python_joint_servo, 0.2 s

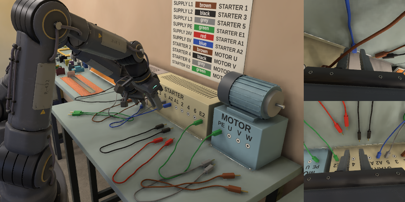R joints -49 22 -32 101 -23 41 30, 516 -109 139, 46 1 -89, -1 100 0, 21. L joints -48 53 -47 93 -29 26 72, 610 154 30, 54 33 -77, -53 85 -1, 25. Torso joints 434. Base. Camera 6 -831 526, 52 76 -39, 83 -56 0
right.servo_j([-0.847, 0.392, -0.550, 1.758, -0.400, 0.724, 0.526])
right.gripper.move(0.021)
left.servo_j([-0.842, 0.928, -0.819, 1.619, -0.502, 0.446, 1.264])
left.gripper.move(0.025)
torso.move(0.434)
base.move(0.000, 0.000, 0.000)

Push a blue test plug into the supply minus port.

right.servo_j([-0.847, 0.393, -0.550, 1.757, -0.399, 0.724, 0.526])
left.servo_j([-0.830, 0.938, -0.816, 1.611, -0.501, 0.439, 1.262])
